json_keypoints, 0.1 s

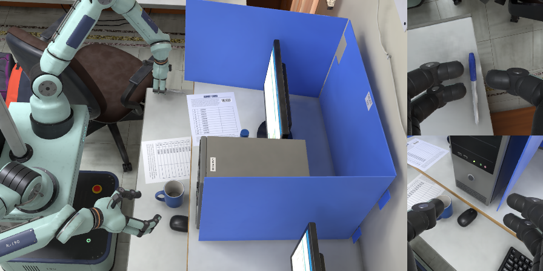R 487 -329 372, 68 47 -57, 57 -82 0, 83, tips 0 -54 177, 15 52 178, -15 52 178. L 482 465 25, 0 2 -100, 13 99 2, 24, tips 0 24 159, 15 -23 160, -15 -23 160. Camera 621 -984 1725, 3 57 -82, 100 2 5
{"right": {"points": [406.3, -385.1, 440.2, 457.8, -286.4, 371.9, 516.8, -371.2, 371.9], "thumb": [0.0, -53.7, 176.9], "index": [15.2, 52.2, 178.3], "middle": [-15.2, 52.1, 178.2]}, "left": {"points": [481.6, 462.3, 145.3, 484.9, 486.9, 25.8, 479.2, 443.0, 24.8], "thumb": [0.0, 24.2, 158.7], "index": [15.2, -22.6, 160.2], "middle": [-15.2, -22.6, 160.2]}}

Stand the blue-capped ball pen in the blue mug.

{"right": {"points": [406.3, -385.2, 440.1, 457.9, -286.4, 371.8, 516.8, -371.3, 371.8], "thumb": [0.0, -53.0, 176.8], "index": [15.2, 52.6, 178.4], "middle": [-15.2, 53.0, 178.1]}, "left": {"points": [481.7, 462.0, 145.2, 484.9, 486.8, 25.7, 479.2, 442.8, 24.7], "thumb": [0.0, 24.4, 158.9], "index": [15.2, -22.9, 160.4], "middle": [-15.2, -22.9, 160.4]}}
